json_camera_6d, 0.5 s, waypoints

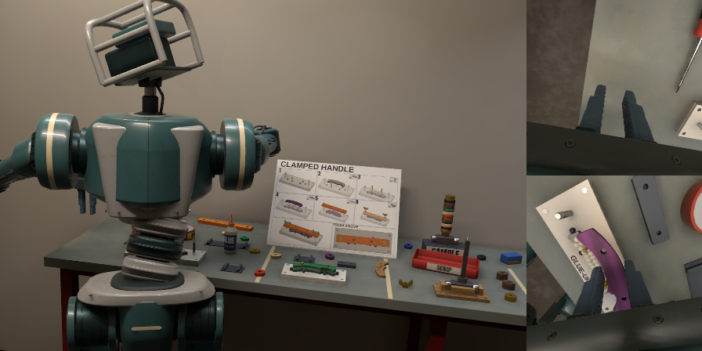R -291 148 1599, -5 98 21, 36 -18 91, 26. L -562 111 1676, -4 98 21, 98 8 -16, 22. Base. Camera 1388, 5 -98 -21
{"right": {"position": [-0.291, 0.148, 1.599], "rotation": [-0.931, -0.123, 0.345, 0.363, -0.182, 0.914], "gripper": 0.026}, "left": {"position": [-0.562, 0.111, 1.676], "rotation": [0.177, -0.201, 0.964, 0.983, 0.078, -0.164], "gripper": 0.022}, "base": [0.000, 0.000, 0.000]}

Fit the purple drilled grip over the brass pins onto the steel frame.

{"right": {"position": [-0.298, 0.151, 1.599], "rotation": [-0.951, -0.119, 0.286, 0.304, -0.191, 0.933], "gripper": 0.016}, "left": {"position": [-0.562, 0.111, 1.676], "rotation": [0.177, -0.201, 0.964, 0.983, 0.078, -0.164], "gripper": 0.022}, "base": [0.000, 0.000, 0.000]}
